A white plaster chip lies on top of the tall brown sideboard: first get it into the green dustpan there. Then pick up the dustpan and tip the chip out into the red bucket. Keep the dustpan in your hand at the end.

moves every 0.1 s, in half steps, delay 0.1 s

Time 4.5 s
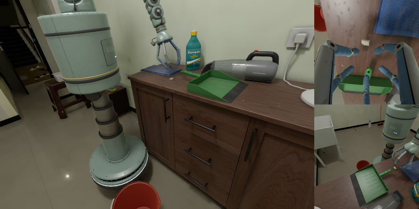C529 R519558467526593475596473496064t500462691i536488691m522531691r478531691l464488691e482436499

R497518492501518496500
R501512496501512496500
R499506498
R499502498500502500500
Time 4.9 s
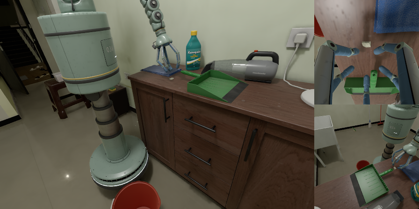C529 R519561466526593473594470486064t500462691i536488691m522531691r478531691l464488691e479440499

hold
hold
R500502500
R502510499
R503522497
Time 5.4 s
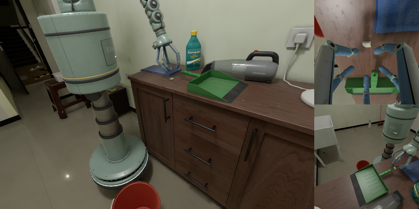C529 R519561466525593473594470486064t500462691i536488691m522531691r478531691l464488691e479441499

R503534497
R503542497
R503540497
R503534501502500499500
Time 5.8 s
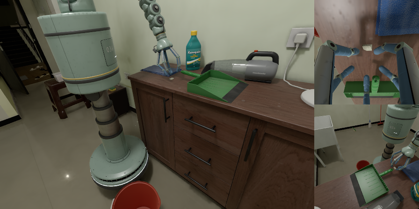C529 R519567465525593472594470486064t500462691i536488691m522531691r478531691l464488691e479447496

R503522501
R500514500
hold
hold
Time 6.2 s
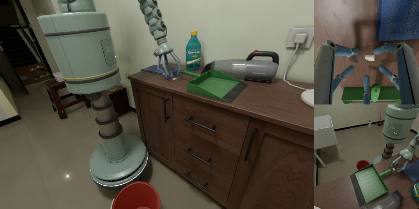C529 R520572465526593473594470486063t500462691i536488691m522531691r478531691l464488691e482450494

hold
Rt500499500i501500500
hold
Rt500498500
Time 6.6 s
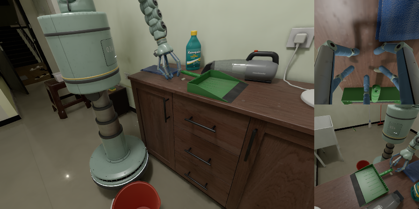C529 R520572465526593473594470486063t500463691i536488691m522531691r478531691l464488691e482450494

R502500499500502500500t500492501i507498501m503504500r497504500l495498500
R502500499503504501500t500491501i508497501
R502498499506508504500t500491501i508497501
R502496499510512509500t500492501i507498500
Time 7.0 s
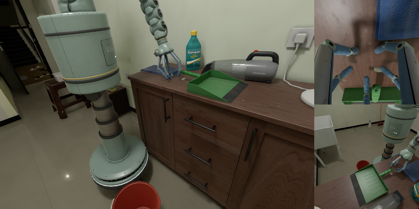C529 R520572465523594474594472482073t500457691i541487692m525534691r475534691l460487691e485449493

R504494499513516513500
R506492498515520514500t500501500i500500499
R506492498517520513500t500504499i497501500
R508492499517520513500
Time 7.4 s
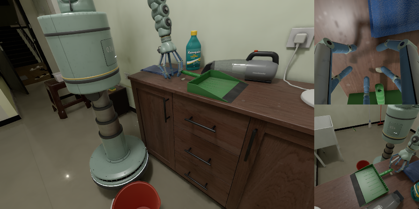C529 R520571465513597481593482469076t500453692i544486691m525534691r475534691l459487691e496445487

R510494499515522514500t500502500
R515496499515522514500
R514498497518520515500i499500500
R514498497518520515500
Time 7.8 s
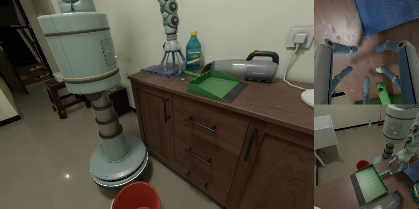C529 R521570466500600491589496454074t500456692i542486691m525534691r475534691l459487691e507441474

R516498499517522513500
R515498499515522514500
R512498498516520516500
R516498497517520513500
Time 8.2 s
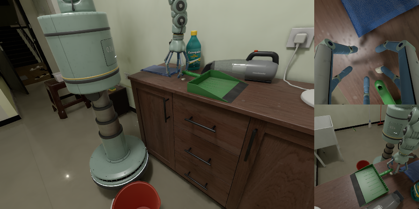C529 R524570466488599506579513440074t500456692i541487691m525534691r475534691l459487691e515443458

R514500497517522513500
R515500499517522513500
R513500500515520514500
R514500497515518514500
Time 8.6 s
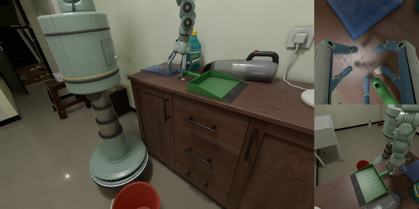C529 R526569467481596519568527432074t500456692i541487691m525534691r475534691l459487691e517446451

R508500499512514511500
R508500499508510506500
R502500499506506504500
R502500499
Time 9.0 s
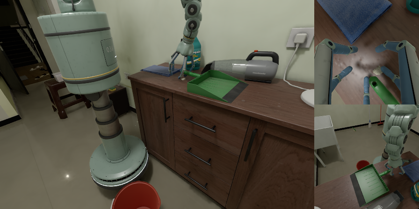C529 R528569467477593528559537428074t500456692i541487691m525534691r475534691l459487691e519451445

Re492508509
hold
hold
hold
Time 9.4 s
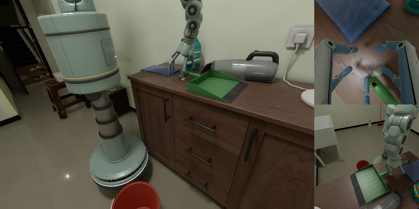C529 R528569467476593530558538428074t500456692i541487691m525534691r475534691l459487691e518452446

R502502499t500505500i495502500m497496500r503497500l504501500
R506502498t500510498i487504498m492489498r508489498l513504498
R511504494500498500500t500502500i498500500m499499500r501499500l502501500
R513506494t500505499i494502499m497495499r503495499l506502499
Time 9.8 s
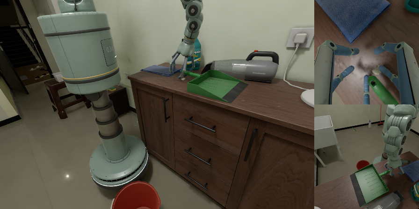C529 R529569466476593529558538428058t500464691i533489691m520528690r480528690l467489691e518453446

R513508494499498498500t500498501i504499501m503504501r497503501l496499501
R511510494499498498500m501502501
R505512496500498500500
R501514497
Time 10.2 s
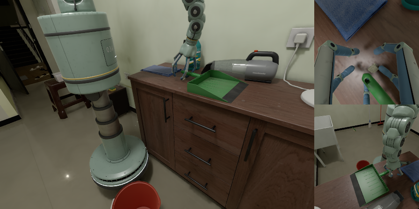C529 R531571465476593529560537429063t500462691i536488691m522531691r478530691l464488691e519456446

R499510498
R502504499
R500504500
Rr499501501
Rm501502501
hold
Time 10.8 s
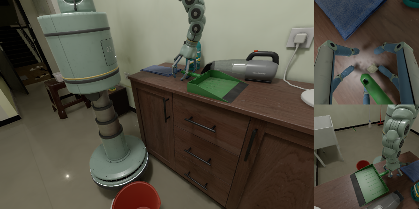C529 R532573465476593528560537429062t500462692i536488691m521530691r478530691l464488691e519458446

Rt500503500i497501500m499499501r501499501l503501500
R500506500t500505500i495502500m498497500r502497500l505502500
R500508500t500505500m497496500r503497500
R498508501t500505500i495501500m497496500r502497500l505501500
Rt500505500i495501500m498497501r502497501l505501500
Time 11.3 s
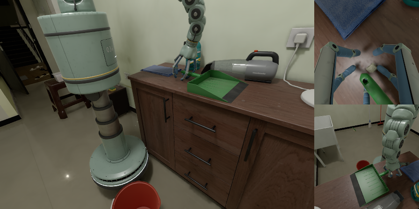C529 R532573465476593528560537429051t500468691i531490691m518525691r481526690l469490691e519458446

R499508503t500505500i495501500m498497501l505501500
Rt500505500i496501500m498497501r502498501l504501500
Rt500505500i496501500m498497501r502498501l504501500
Rt500505500i496501500m498497501l504501500
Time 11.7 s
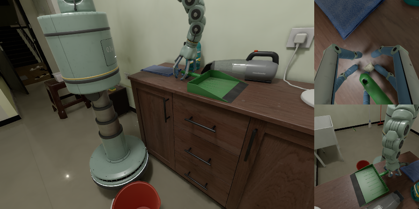C529 R532574465476593528560537429040t500474691i526492691m515520691r484521690l474492691e519458446

Rt500505500i496501500m498497501r501498501l504501500
Rt500505500i496501500m498497501r501498501l504501500
Rt500505500i496501500m498497500r501498501l504501500
Rt500505500i496501500m498497500r502498501l504501500
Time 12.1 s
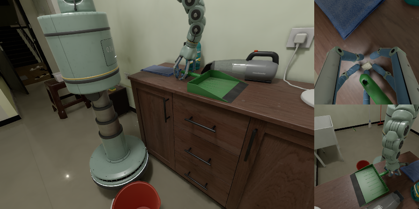C529 R532574465476593528560537429028t500481691i521493691m511516691r487518690l479493691e519459446

Rt500505500i496501500m497497500r502498501l504501500
Rt500505500i496501500m498497500r502498501l504501500
Rt500505500i496501500m498497500r502497501l504501500
Rt500505500i496501500m498497500r502497500l504501500
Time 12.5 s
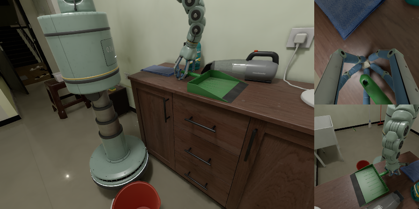C529 R531574465476593529560537429016t500488691i516495691m508512691r490513691l485495691e519459446

R501502502t500505500i496501500m498497500r502497500l504501500
R500504500t500505500i496501500m498497500r503496500l504501500
Rt500505500i496501500m498497500l504501500
Rt500505500i496501500m498497500r502497500l505501500
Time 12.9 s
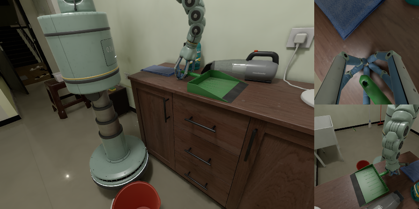C529 R531575465476593529560537429007t500494691i512496691m506508691r493509691l489496691e519460446

Ri495502500m497496500r502497500l504501500
Ri495502500m500501500r503496500l505502500
Ri494502499r500501500l506502499
Ri493502499m500500499l506502499
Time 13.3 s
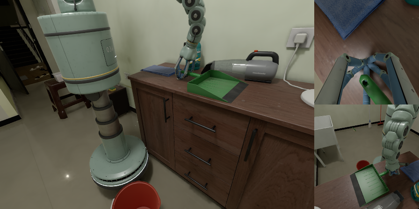C529 R531574465476593529560537429003t500496692i509497693m506508692r495507692l490497692e519459446

Rt500496499i498501499m499498500r501499500l502501499
R501500502t500490499i504499498m502503500r498503500l496499499
R501498502t500486500i509497498m505507500r495507500l490497499
Rt500488500i509497499m506508500r494508500l490497499
R500496500l493498500
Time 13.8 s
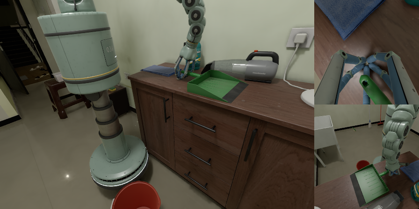C529 R531574465476593529560537429015t500486691i512496691m508511692r492511691l487496691e519459446

Rl498499500
Rt500499500r499502500
hold
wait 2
R496498501500498500500
